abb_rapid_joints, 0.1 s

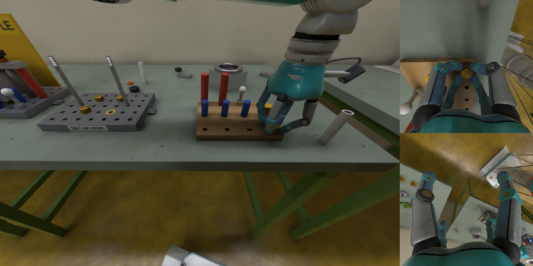R joints 95 104 -57 110 120 -115 -54, 313 -440 1195, 0 -1 -100, 0 100 -1, 126, tips 0 -73 123, 72 0 123, 0 72 123, -72 0 123. L joints 81 9 -75 74 -101 85 -38, 426 -58 851, 0 -1 -100, -47 -88 1, 21, tips 0 17 123, 17 0 123, 0 -17 123, -18 0 123. Torso joints 430. Base. Camera 157 26 1030, 71 23 -66, 31 -95 0
T_ROB_R: MoveAbsJ [94.9,104.0,-57.3,109.6,120.2,-115.1,-54.4], vmax, fine, tool0;
T_ROB_R: g_MoveTo 126.1;
T_ROB_R: Set_thumb [0.0,-72.6,123.2];
T_ROB_R: Set_index [72.4,0.0,123.3];
T_ROB_R: Set_middle [0.0,72.4,123.3];
T_ROB_R: Set_ring [-72.4,0.0,123.3];
T_ROB_L: MoveAbsJ [81.1,9.0,-75.5,73.8,-101.4,84.9,-38.2], vmax, fine, tool0;
T_ROB_L: g_MoveTo 21.5;
T_ROB_L: Set_thumb [0.0,17.5,122.7];
T_ROB_L: Set_index [17.3,0.0,123.2];
T_ROB_L: Set_middle [0.0,-17.4,123.4];
T_ROB_L: Set_ring [-17.8,0.0,123.5];
Set_torso [429.5];
Set_base [0.0,0.0,0.0];

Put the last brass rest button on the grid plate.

T_ROB_L: MoveAbsJ [81.3,9.0,-75.4,73.9,-101.4,85.0,-38.1], vmax, fine, tool0;
T_ROB_L: g_MoveTo 16.2;
T_ROB_L: Set_thumb [0.0,13.5,123.7];
T_ROB_L: Set_index [12.3,0.0,123.2];
T_ROB_L: Set_middle [0.0,-16.4,123.4];
T_ROB_L: Set_ring [-16.8,0.0,123.5];
Set_base [-0.2,0.0,0.0];
